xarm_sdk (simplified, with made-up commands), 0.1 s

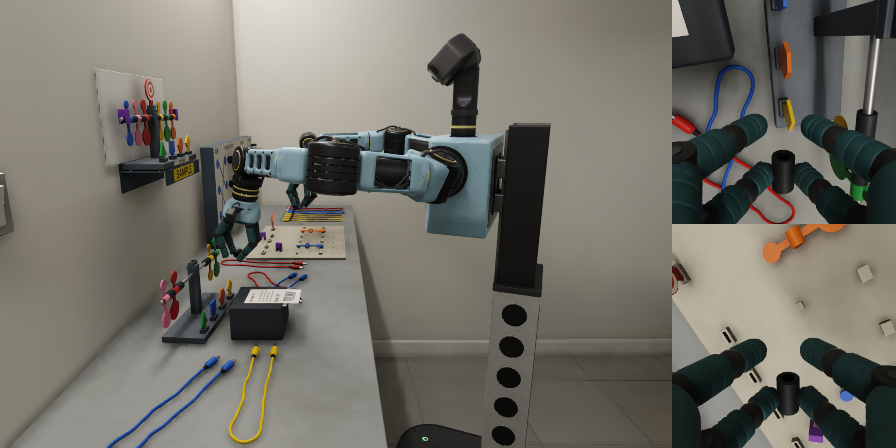R 651 -222 143, 21 -2 -98, -97 8 -21, 20, tips 19 -18 131, 19 18 131, -19 16 133, -19 -10 132. L 513 349 140, 21 5 -98, 94 26 22, 20, tips 19 18 131, 19 -18 131, -19 -14 133, -19 13 133. Base. Camera -141 1219 470, 40 -89 -24, -91 -41 0
right.set_servo_cartesian([651.0, -221.5, 142.8, -168.1, -0.2, -94.9])
right.set_gripper_position(150)
right.move_thumb(18.5, -18.1, 130.5)
right.move_index(18.6, 17.8, 130.9)
right.move_middle(-18.6, 16.0, 132.7)
right.move_ring(-18.6, -10.2, 132.4)
left.set_servo_cartesian([512.8, 349.1, 140.0, 167.5, 0.2, 105.3])
left.set_gripper_position(150)
left.move_thumb(18.6, 17.8, 130.6)
left.move_index(18.6, -18.1, 131.1)
left.move_middle(-18.6, -13.8, 132.8)
left.move_ring(-18.6, 12.8, 132.7)
base.move(0.0, 0.0, 0.0)

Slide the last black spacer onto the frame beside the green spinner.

right.set_servo_cartesian([650.9, -220.6, 143.0, -168.1, -0.2, -94.9])
right.set_gripper_position(152)
right.move_thumb(18.5, -18.2, 130.5)
right.move_index(18.6, 18.0, 131.2)
right.move_middle(-18.6, 3.7, 128.5)
right.move_ring(-18.6, 1.8, 127.7)
left.set_servo_cartesian([512.8, 349.9, 139.7, 167.5, 0.1, 105.3])
left.set_gripper_position(151)
left.move_thumb(18.6, 18.0, 130.5)
left.move_index(18.6, -17.6, 131.6)
left.move_middle(-18.6, 0.7, 127.5)
left.move_ring(-18.6, -1.4, 127.3)
base.move(-23.3, 49.4, 1.9)
